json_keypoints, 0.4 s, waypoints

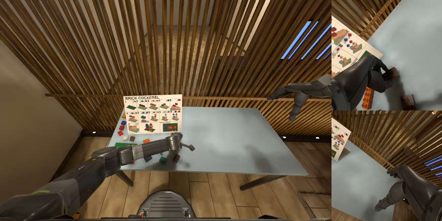R 395 -470 444, 0 0 -100, 100 0 0, 96, tips 15 -12 123, 21 106 124, 4 106 125, -13 107 122, -28 104 102. L 442 -87 35, 0 0 -100, -94 33 0, 13, tips 15 -28 124, 16 -67 125, 6 -44 71, -10 -40 63, -21 -39 57. Base. Head 0 46. Camera 72 -4 758, 69 0 -72, 0 -100 0
{"right": {"points": [395.1, -470.3, 563.9, 336.9, -470.3, 444.1, 452.9, -470.2, 443.8], "thumb": [15.0, -12.0, 123.1], "index": [21.1, 105.6, 124.2], "middle": [4.0, 106.3, 125.3], "ring": [-12.5, 106.7, 121.6], "little": [-28.1, 104.4, 102.2]}, "left": {"points": [442.7, -87.2, 155.0, 426.7, -81.8, 35.0, 457.8, -92.8, 34.9], "thumb": [15.3, -27.6, 123.5], "index": [16.0, -67.4, 124.9], "middle": [6.3, -43.6, 70.8], "ring": [-9.8, -40.2, 63.0], "little": [-20.9, -39.0, 56.9]}, "base": [0.0, 0.0, 0.000], "head": [0.000, 0.801]}

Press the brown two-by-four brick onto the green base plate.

{"right": {"points": [395.3, -470.1, 563.9, 337.0, -470.1, 444.1, 453.0, -470.0, 443.8]}, "left": {"points": [435.4, -32.3, 183.7, 428.9, -27.6, 63.5, 448.3, -33.7, 63.9], "thumb": [17.8, -53.8, 114.3], "index": [19.4, -40.6, 115.2], "middle": [6.4, -43.7, 65.7], "ring": [-9.8, -40.2, 58.9], "little": [-20.9, -39.6, 53.9]}, "base": [0.0, -0.1, 0.000], "head": [-0.001, 0.800]}
